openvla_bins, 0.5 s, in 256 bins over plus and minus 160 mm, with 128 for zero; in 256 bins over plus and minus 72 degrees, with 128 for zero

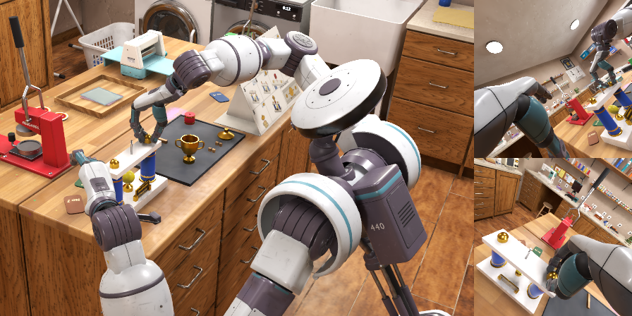R -257 -64 1855, -8 87 49, -95 -21 22, 13, tips 22 41 152, 34 74 154, 8 75 154. L -353 73 1518, -43 21 88, 27 96 -10, 119, tips 21 14 152, 30 -130 154, 6 -130 154. Base. Camera 1081, 8 -86 -51

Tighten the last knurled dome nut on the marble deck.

127 128 127 119 218 181 1 127 124 130 128 130 128 128 129 129 128 128 128 128 128 128 255 128 128 128 128 128 128 128 128 128 128 128 128
